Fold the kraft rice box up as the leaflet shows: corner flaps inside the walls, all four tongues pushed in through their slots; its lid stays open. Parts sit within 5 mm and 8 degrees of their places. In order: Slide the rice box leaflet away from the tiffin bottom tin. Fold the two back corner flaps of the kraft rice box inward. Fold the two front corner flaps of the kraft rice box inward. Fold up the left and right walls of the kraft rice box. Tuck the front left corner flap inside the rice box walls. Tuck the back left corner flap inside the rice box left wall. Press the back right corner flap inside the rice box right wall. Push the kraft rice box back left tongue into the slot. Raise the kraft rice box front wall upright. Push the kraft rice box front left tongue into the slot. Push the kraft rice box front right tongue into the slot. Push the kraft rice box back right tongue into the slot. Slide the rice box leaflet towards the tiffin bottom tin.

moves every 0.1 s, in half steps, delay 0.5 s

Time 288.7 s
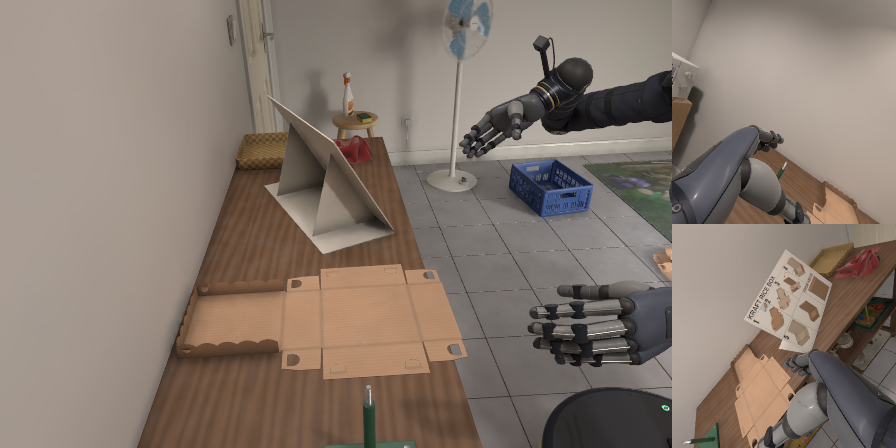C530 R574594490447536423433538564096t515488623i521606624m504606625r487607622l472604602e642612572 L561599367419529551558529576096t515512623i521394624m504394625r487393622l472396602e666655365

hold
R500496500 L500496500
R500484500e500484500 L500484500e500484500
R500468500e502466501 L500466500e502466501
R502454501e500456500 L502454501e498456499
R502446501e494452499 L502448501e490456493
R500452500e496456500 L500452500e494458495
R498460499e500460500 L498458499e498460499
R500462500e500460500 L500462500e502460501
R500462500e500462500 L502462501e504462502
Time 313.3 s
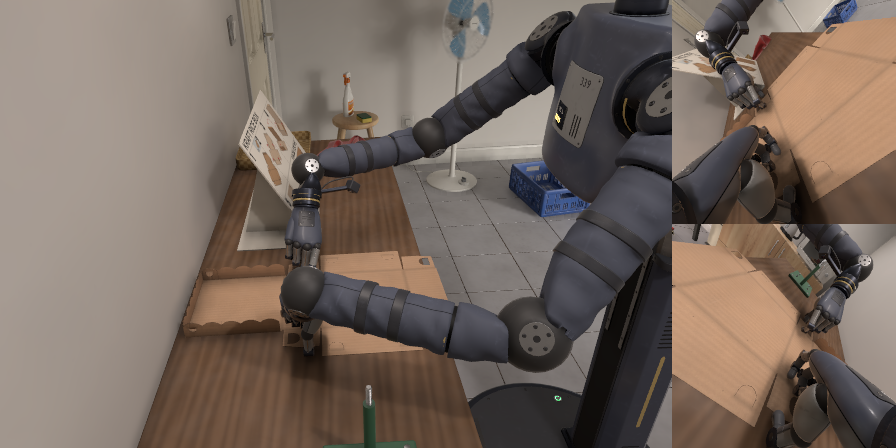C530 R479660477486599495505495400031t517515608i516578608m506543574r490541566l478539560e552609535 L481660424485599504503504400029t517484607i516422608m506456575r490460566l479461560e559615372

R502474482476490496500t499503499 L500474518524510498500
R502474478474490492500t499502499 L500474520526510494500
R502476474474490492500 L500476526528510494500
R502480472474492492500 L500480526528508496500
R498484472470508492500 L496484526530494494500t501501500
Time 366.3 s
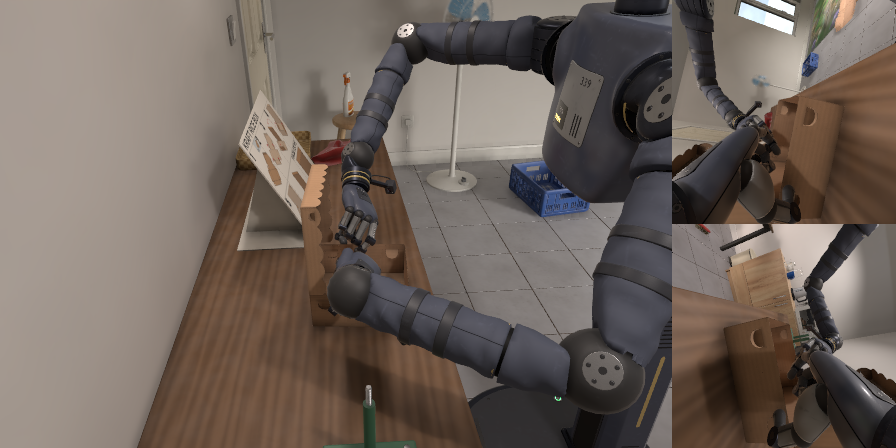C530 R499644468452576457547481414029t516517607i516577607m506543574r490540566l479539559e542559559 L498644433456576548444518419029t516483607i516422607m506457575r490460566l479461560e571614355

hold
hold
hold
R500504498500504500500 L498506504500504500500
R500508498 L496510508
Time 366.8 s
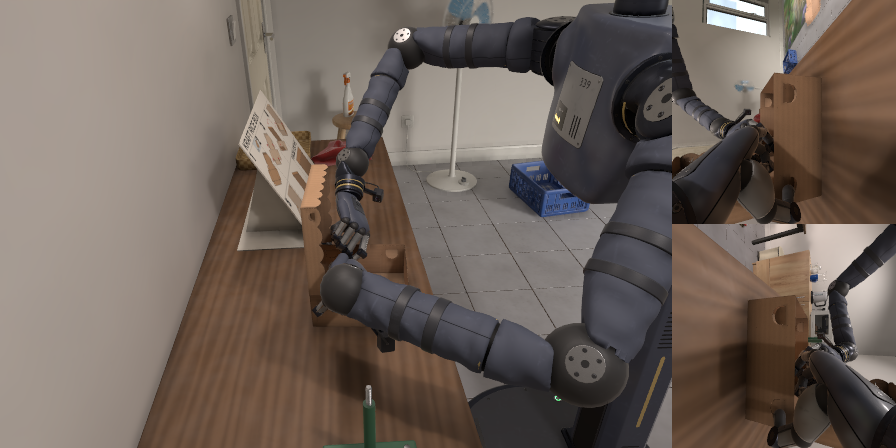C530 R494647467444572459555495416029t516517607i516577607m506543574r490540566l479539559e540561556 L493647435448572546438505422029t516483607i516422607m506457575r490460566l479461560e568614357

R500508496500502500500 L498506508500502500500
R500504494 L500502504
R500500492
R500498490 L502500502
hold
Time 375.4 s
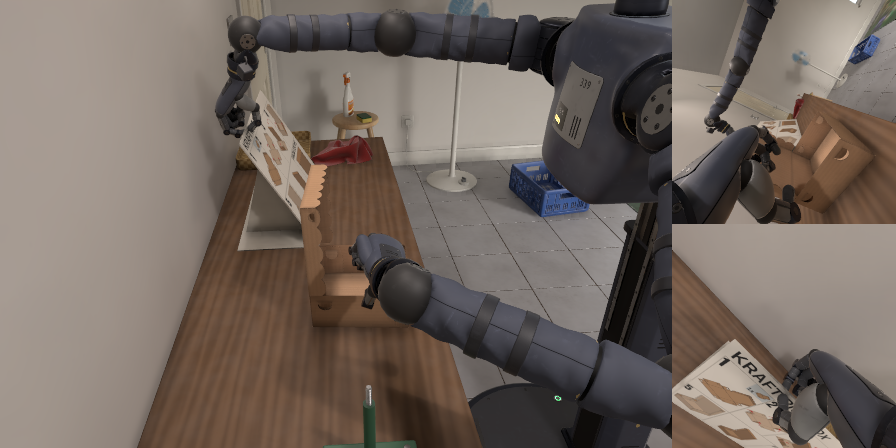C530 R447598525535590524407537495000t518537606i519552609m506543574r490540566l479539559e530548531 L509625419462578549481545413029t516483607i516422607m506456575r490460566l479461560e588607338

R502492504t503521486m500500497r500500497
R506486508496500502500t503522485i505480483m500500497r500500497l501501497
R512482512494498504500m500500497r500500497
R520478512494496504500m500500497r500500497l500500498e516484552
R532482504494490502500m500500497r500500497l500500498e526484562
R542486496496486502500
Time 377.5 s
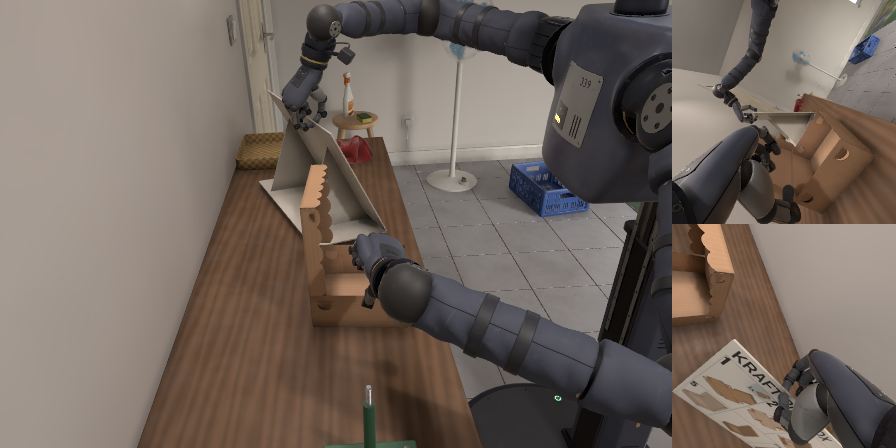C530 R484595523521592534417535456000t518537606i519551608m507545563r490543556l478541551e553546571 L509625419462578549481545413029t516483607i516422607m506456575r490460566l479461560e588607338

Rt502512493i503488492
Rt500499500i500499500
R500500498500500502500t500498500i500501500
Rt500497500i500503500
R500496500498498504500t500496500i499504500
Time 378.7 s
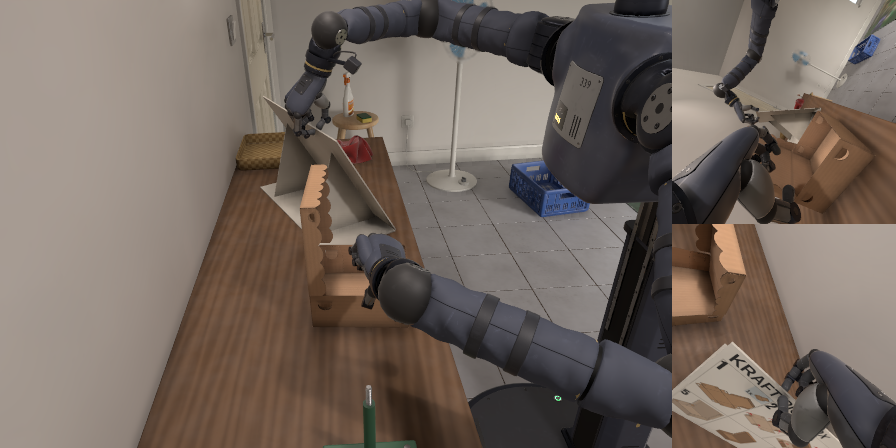C530 R485597520517592535417533454003t517532606i518556609m507544563r490543556l478541551e553547571 L509625419462578549481546413029t516483607i516422607m506457575r490460566l479461560e588607338

R520472494488496516500r500500502
R540470496r500500502l501500501
R558480496r500500502
R568488495r500500502l501500501
R558494498l500499501
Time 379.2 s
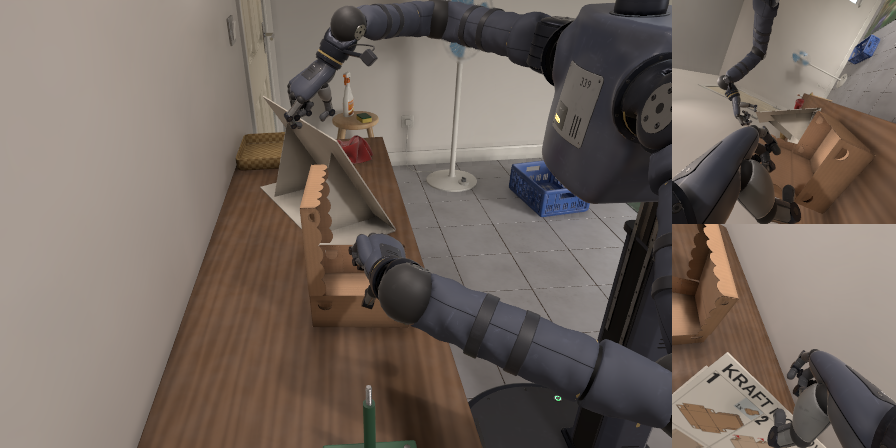C530 R483591517490598519416502445029t515517607i516577607m507544573r490540563l478539557e564549580 L509625419462578549481546413029t516483607i516422607m506457575r490460566l479461560e588607338

R538498498
R518500498
hold
hold
hold
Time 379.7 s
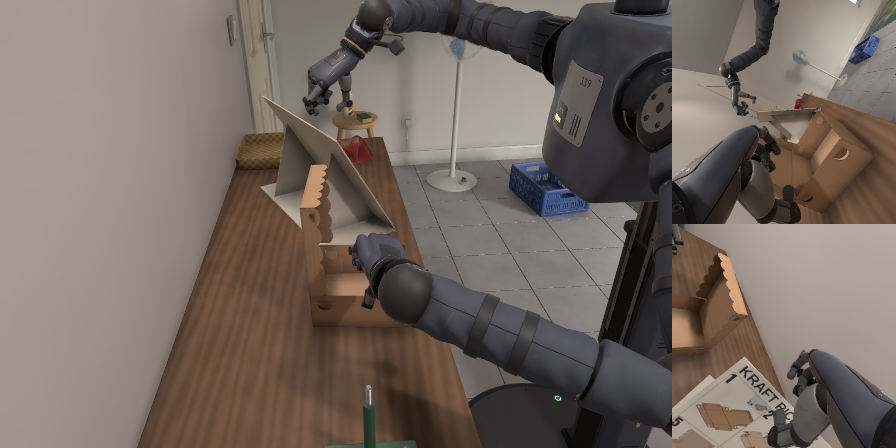C530 R496585515485598515417496444029t516517607i516577607m507544574r490540565l479540559e573549585 L509625419462578549481546413029t516483607i516422607m506456575r490460566l479461560e588607338

hold
hold
hold
hold
hold
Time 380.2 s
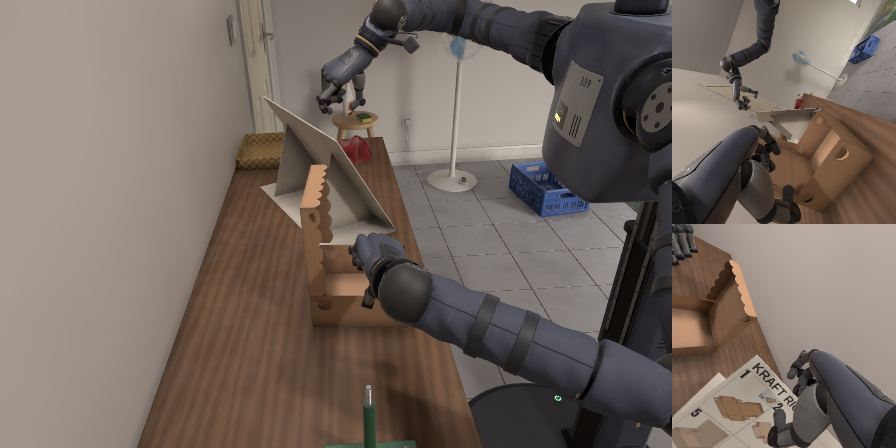C530 R499585515485598515417496444029t516517607i516577607m507544574r490540566l478539560e574549586 L509625419462578549481546413029t516483607i516422607m506457575r490460566l479461560e588607338

hold
hold
hold
hold
hold
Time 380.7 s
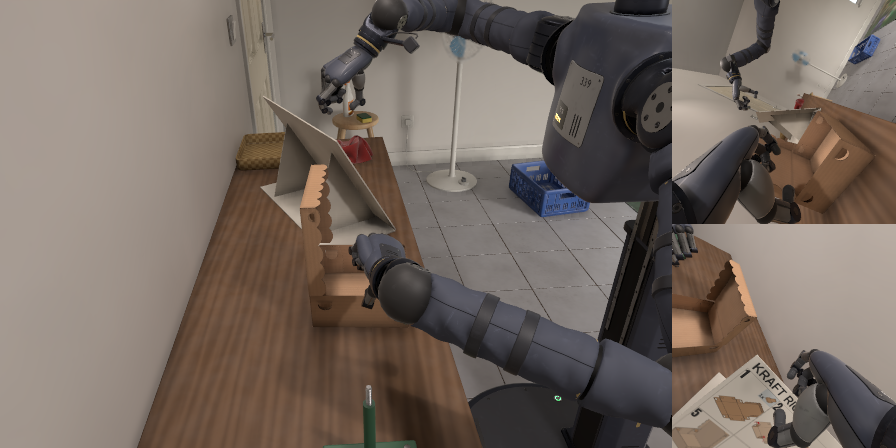C530 R499585515485598515417496444029t516517607i516577607m507544574r490540566l478539560e574549586 L509625419462578549481545413029t516483607i516422607m506456575r490460566l479461560e588607338

hold
hold
hold
hold
hold
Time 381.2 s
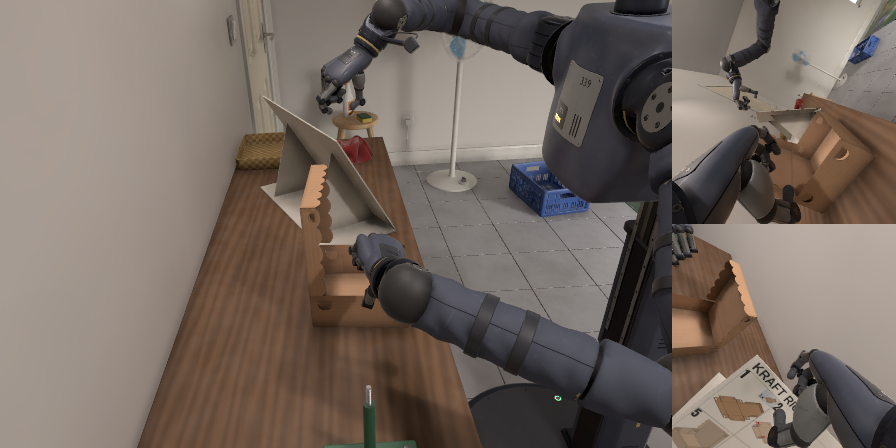C530 R499585515485598515417496444029t516517607i516577607m507544574r490540566l478539560e574549586 L509625419462578549481545413029t516483607i516422607m506457575r490460566l479461560e588607338

done
